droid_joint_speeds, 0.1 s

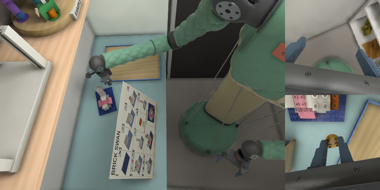R joints -18 27 36 108 33 -106 -1, 400 -709 146, -1 0 -100, -37 -93 0, 24. L joints -17 36 -46 121 -16 -66 61, 362 144 -11, 50 0 -86, 0 -100 0, 110. Torso joints 915. Base. Camera 595 -147 1049, -26 -33 -91, -62 77 -11

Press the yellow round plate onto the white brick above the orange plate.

[0.15, 0.49, -0.34, -0.29, 0.37, 0.13, 0.93, 1.00, 0.00, 0.00, 0.00, 0.01, 0.00, -0.01, 0.00, 0.00, -0.004, 0.000, 0.000, 0.00]
